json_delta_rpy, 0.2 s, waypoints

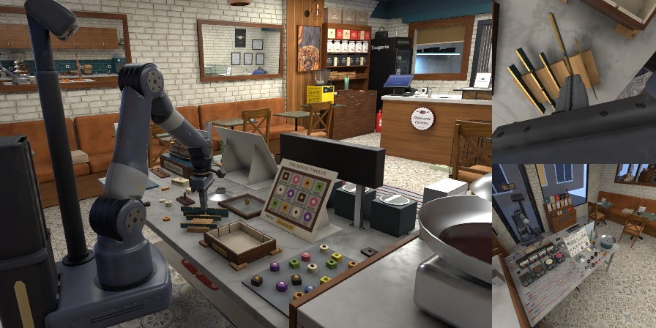R 364 230 85, 0 0 -100, -60 -80 0, 2. Base. Camera 19 -913 561, 40 88 -26, 91 -42 -3

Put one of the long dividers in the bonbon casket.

{"arm": {"position": {"x": 37.5, "y": -84.2, "z": 16.2}, "rotation": {"roll": -0.8, "pitch": -0.7, "yaw": -16.1}, "grip": 0.03}, "base": {"forward": 0.3, "left": -0.5, "turn_left": 0.0}}
